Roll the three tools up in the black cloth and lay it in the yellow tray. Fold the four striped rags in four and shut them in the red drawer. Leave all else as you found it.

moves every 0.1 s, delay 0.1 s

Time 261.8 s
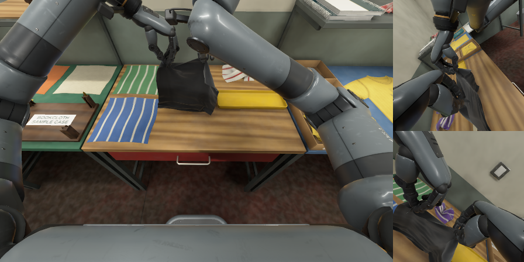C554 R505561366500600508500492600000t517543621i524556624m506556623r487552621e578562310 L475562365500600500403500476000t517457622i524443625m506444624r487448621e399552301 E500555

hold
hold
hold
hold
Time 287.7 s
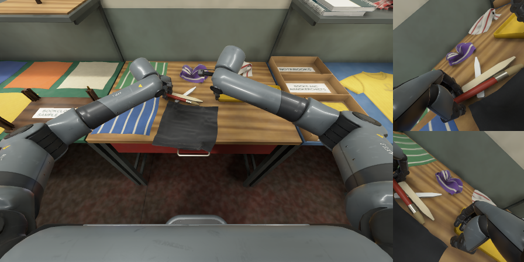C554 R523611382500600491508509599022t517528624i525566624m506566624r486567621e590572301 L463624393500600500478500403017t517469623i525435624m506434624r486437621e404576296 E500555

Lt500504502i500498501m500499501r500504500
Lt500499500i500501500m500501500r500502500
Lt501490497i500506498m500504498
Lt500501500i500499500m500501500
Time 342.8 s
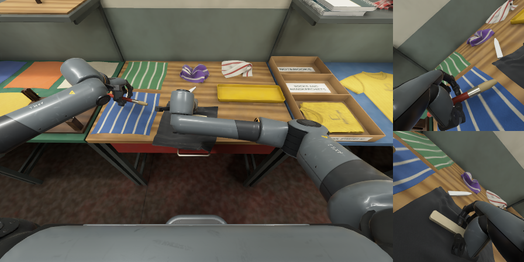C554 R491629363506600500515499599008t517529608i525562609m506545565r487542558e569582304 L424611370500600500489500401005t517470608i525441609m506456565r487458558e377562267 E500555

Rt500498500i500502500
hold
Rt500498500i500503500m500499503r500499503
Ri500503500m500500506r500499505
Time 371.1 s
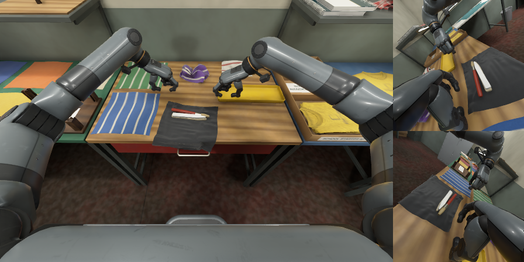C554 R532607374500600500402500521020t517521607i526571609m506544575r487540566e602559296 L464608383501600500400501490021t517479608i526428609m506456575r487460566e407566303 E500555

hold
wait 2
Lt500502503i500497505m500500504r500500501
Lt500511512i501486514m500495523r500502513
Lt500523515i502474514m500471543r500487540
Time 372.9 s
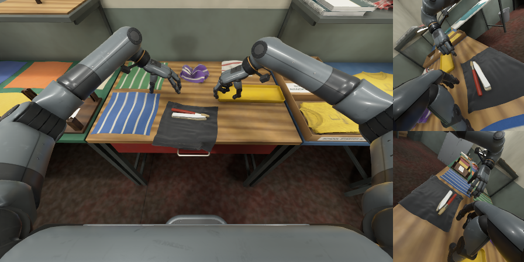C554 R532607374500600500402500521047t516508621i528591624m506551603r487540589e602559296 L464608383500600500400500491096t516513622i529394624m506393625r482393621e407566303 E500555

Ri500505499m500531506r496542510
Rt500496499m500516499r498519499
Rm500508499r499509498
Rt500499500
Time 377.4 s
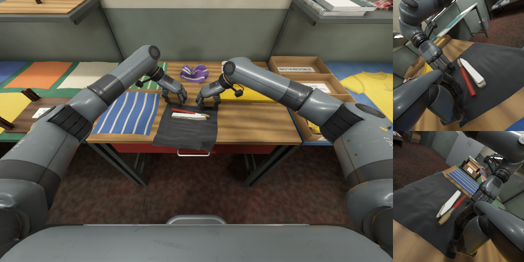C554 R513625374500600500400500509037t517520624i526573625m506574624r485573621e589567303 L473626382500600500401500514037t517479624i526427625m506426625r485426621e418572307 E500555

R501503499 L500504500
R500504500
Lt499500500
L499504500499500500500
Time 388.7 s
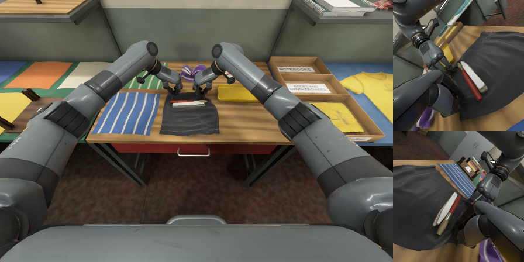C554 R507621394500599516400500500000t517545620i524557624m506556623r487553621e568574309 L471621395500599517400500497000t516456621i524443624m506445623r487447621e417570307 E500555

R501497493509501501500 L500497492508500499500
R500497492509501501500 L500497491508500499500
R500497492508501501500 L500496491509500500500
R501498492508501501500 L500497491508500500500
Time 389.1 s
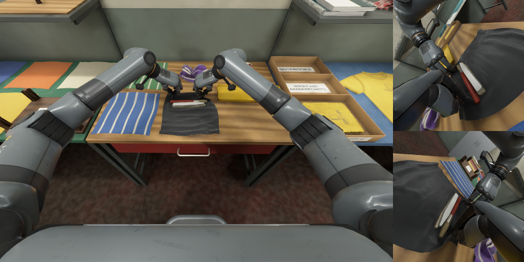C554 R507619391500596529400500502000t517545620i524557624m506556623r487553621e577579304 L471619392500596529400501497000t516456621i524443624m506445623r487447621e408572301 E500555

R501498492508501500500 L500498491508500500500
R500498492508501500500 L500499491508500500500
R501498492508501501500 L500499491508500500500
R501500491508500500500 L500499491508500500500
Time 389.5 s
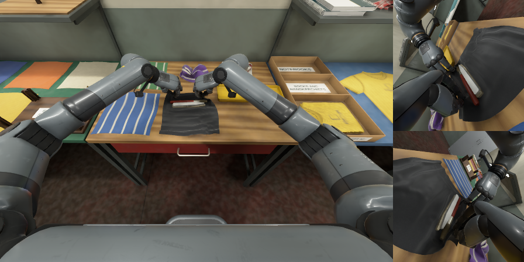C554 R507618388500591541400499503000t517545620i524557624m506556623r487553621e583583299 L471618388500591541400501497000t516456621i524443624m506445623r487447621e401574295 E500555

R501500491508500500500 L501500490508500500500
R500501492508500500500 L501502490508500500500
R500502492508500500500 L500503491508500500500
R500502492508500500500 L500503491508500500500
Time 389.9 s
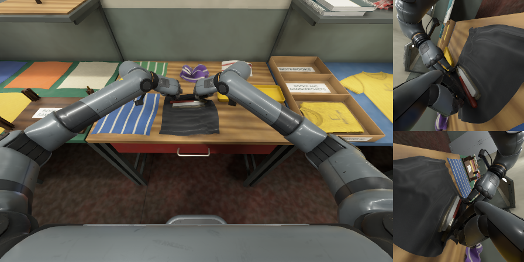C554 R508618385500586552400498503000t517545620i524557624m506556623r487553621e587587294 L471618384500586552400502497000t516456621i524443624m506445623r487447621e396576289 E500555

R500502492507500500500 L501503491507500500500
R500502492506500500500 L501504491506500500500
R501502492505500500500 L500504491505500500500
R501502492504500500500 L500503491505500500500
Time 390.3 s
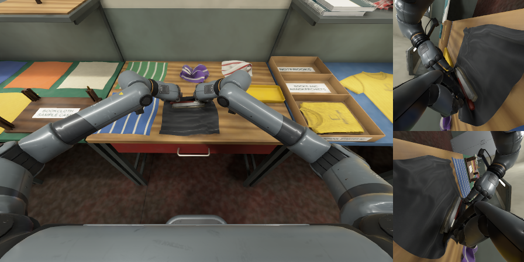C554 R508619382500579561400498503000t517545620i524557624m506556623r487553621e590590288 L472619381500580561400502497000t516456621i524443624m506445623r487447621e393579284 E500555

R500502492504500500500 L500502492504501500500
R500502493503500500500 L500502492503500500500
R500502493503500500500 L500502492503500500500
R500502495 L500501494
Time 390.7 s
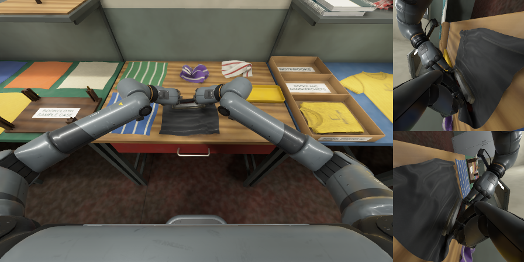C554 R508619378500576565400498503000t517545620i524557624m506556623r487553621e592593285 L472620377500576565400502497000t516456621i524443624m506445623r487447621e391581280 E500555

R500501496501500500500 L500501496
hold
hold
hold
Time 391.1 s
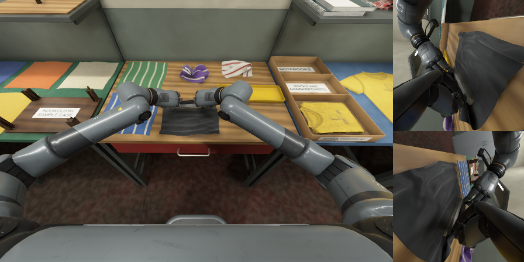C554 R508620377500574567400498503000t517545620i524557624m506556623r487553621e593594283 L472620375500575567400502497000t516456621i524443624m506445623r487447621e390582278 E500555

hold
hold
R500500499501500500500 L500500499502500500500
R500500497503500500500 L500501497504500500500
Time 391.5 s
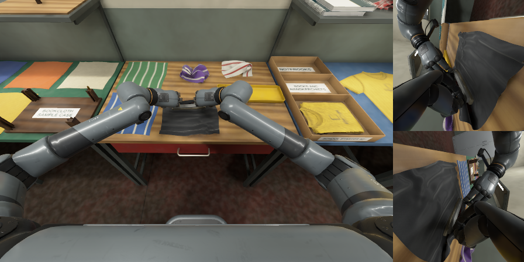C554 R508620377500574567400498503000t517545620i524557624m506556623r487553621e593594283 L472620375500575566400502497000t516456621i524443624m506445623r487447621e390582278 E500555

R500501496505500500500 L500501496505500500500
R500501495507500500500 L500501495506500500500
R500501494508500500500 L500502494508500500500
R500501494508500500500 L500501494509500500500
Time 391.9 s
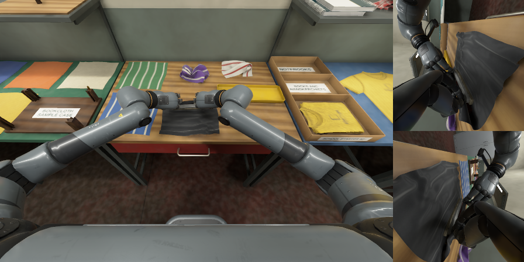C554 R508620375500570572400498502000t517545620i524557624m506556623r487553621e593596279 L472621374500570572400502498000t516456621i524443624m506445623r487447621e390584274 E500555

R500501494508500500500 L500501494508500500500t502490497i499509497m500502500
R501501494508500500500 L500501495507500500500t502492497i499508497m500501500
R501501496506500500500 L500501496506500500500t502495498i499507498r500501500
R501500497504500500500 L500501497504500500500t501498499i500506498m500500501
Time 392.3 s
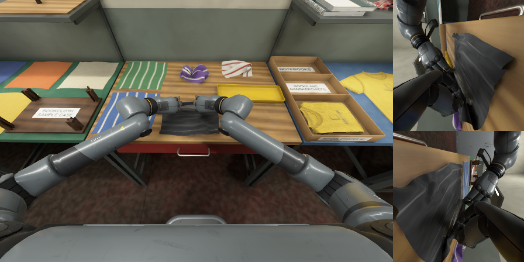C554 R508620373500561580400497502000t517545620i524557624m506556623r487553621e593600273 L472621372500561580400503498000t516456621i524443625m506445623r487447621e390589268 E500555

Lr500501500
hold
Lm500500499
hold
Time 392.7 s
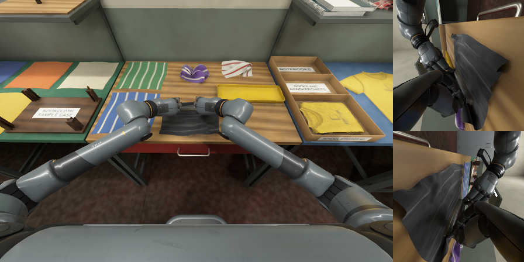C554 R508620372500558582400497502000t517545620i524557624m506556623r487553621e593601271 L472621371500558582400503498000t516457621i524443624m506445624r487448621e390591266 E500555

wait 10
Rt502509497i499490497 Lt501498500i500504499
Rt502508497i499491497 Lt501499500m500500501
Rt502506498i499492497m500498499 Lt501500500
Rt501500500i500496498m500499500r500503500 Lt501503501i500501500m500499501r500497500
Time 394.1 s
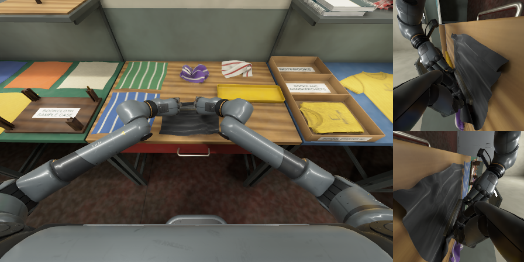C554 R508620372500558582400497502000t517545621i524557625m506556624r487553621e593601271 L472621371500558582400503498000t516457622i524444625m506444624r487448621e390591266 E500555

Rt500490503i500502500m500504501r499508500 L499500500t501508501i500496500m500495500r499492500
R501500499t500487503i500504500m500505501r499508500 Lt500509501i501494500r499491500
Rt500488503i500505501m500505501 L499500499i501494500m500496500
R501500500t500494500 Li500495501
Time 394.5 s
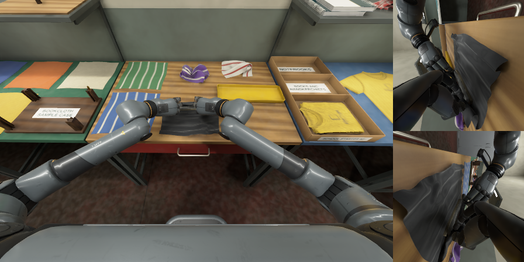C554 R508620372500558582400497502008t517535623i525559624m506560624r486560621e593601271 L471621371500558582400503498009t517466623i525441624m506440624r486440621e390591266 E500555

Rt500499500i500501500m500501500
Li500498500
Rt500498500i500503500m500503500r500503500 Lt500503501i500496500m500497501r500497500
R501500499 L499500500
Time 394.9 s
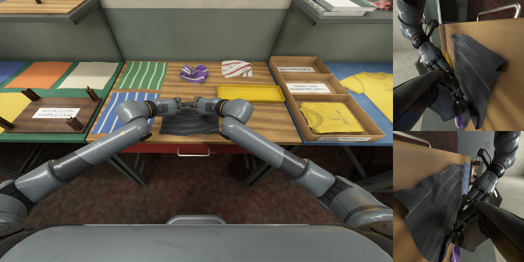C554 R509620372500558582400497502013t517532624i525561625m506561625r486561621e594601271 L471621371500558582400503498013t517467623i525437625m506439624r486439621e390591266 E500555

R502500498t500495500i500505500m500505500r500505500 L499500499t500505500i501493500m500495500r500495500
R502500498 L498500498
R502498496t500496500i500503500m500503500r500503500 L498498495t500504500i500495500m500497500r500497500
R502495493499500500500t500498500r500502500 L498496492499500500500
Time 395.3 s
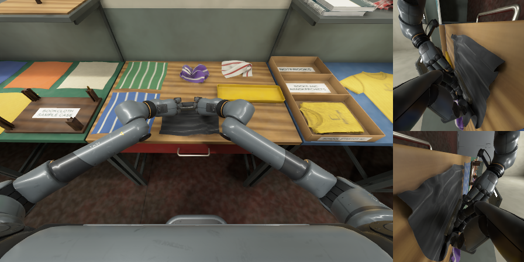C554 R509620371500558582400497502023t517527624i525566625m506567625r486566621e594601270 L471621370500558582400503498024t516472623i526430625m506434625r486433621e389590265 E500555

R502493491497500500500t500498500i500501500m500501500r500502500 L498493491497500500500i500501500m500498500r500498500
R502491490496500500500i500501500m500501500 L498491491496500500500i500502500r500499500
R503489493494501501500 L498488494494499499500i500502500
R504487498490503502500 L496486498490497499500
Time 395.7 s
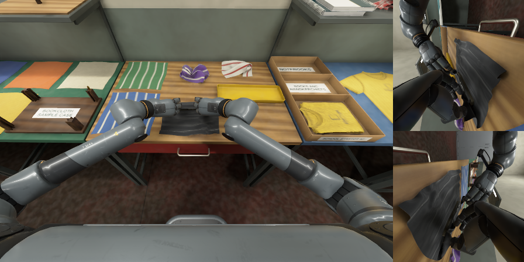C554 R510617368500561579400497502026t517525624i525568625m506568625r485569621e597600270 L470618366500562579400503498027t516474624i526431625m506432625r486432621e387588264 E500555

R505487502486505502500 L496486502487495498500i500501500
R505489504485506503500 L496488504485494497500
R504490504486506503500 L497490504485493496500
R503491504486507504500 L497491504486493496500
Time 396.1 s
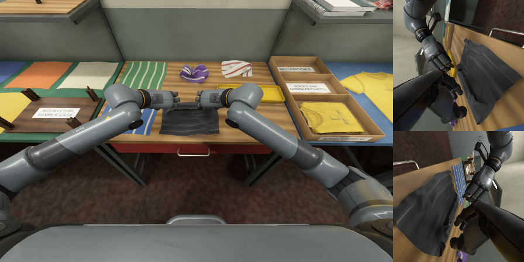C554 R513612368503576565401494511027t517525624i525568625m506568625r485569621e598595275 L468612367497576565401505489026t516474624i525432625m506431625r486432621e385581269 E500555

R504491504486507505500 L496492505487493495500
R504492506487507505500 L496492506487493495500
R504493506487507505500 L497493506487493495500
R504494507487507505500 L498493506487493494500
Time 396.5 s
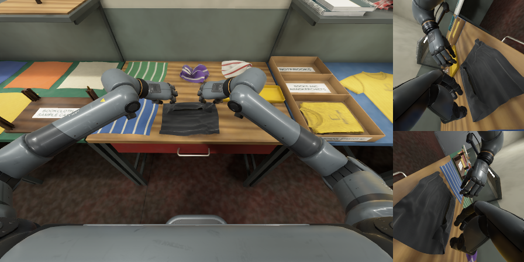C554 R514609370503588548403491523027t517525624i525568625m506568625r485569621e596593281 L466610368497588548403509477026t516474624i525432625m506431625r486432621e386578275 E500555

R504495506490505505500 L498494505489495495500
R503496504493504504500 L498496504493496496500
R502497502495503502500 L498498502496497498500
L499499501498499499500
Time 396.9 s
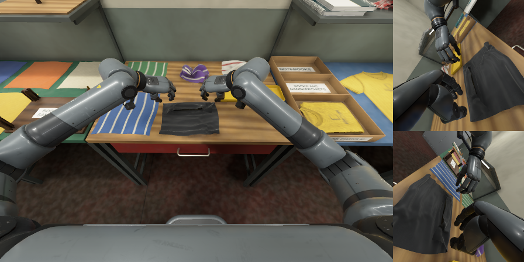C554 R516607371500594535406488532027t517525624i525568625m506568625r485569621e594591284 L465608370500594535406512468026t516474624i525432625m506431625r486432621e387576279 E500555

hold
hold
hold
L500500499
R500500498 L500500498 B502500500
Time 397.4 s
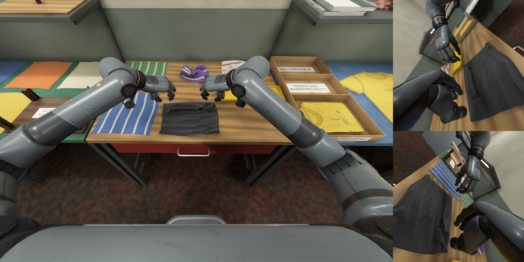C554 R516607371500594534406489532027t517525624i525568625m506568625r485569621e594591285 L465608370500594534406512468026t516474624i525432625m506431625r486432621e388576279 E500555

R500500496 L500500496 B504500500
R500501495 L500500495 B505500500
R500500493 L500500493 B507500500
R500499491 L500499491 B509500500
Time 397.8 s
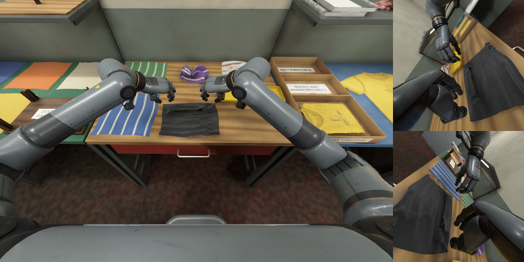C554 R516607369500594534406489532027t517525624i525568625m506568625r485569621e595591284 L465608368500594534406512468026t516474624i525432625m506431625r486432621e387576278 E500555

R500500490 L500500490 B510500500
R500501489 L500501489 B512500500
R500500487 L500500487 B513500500
R501500486 L500500486 B514500500
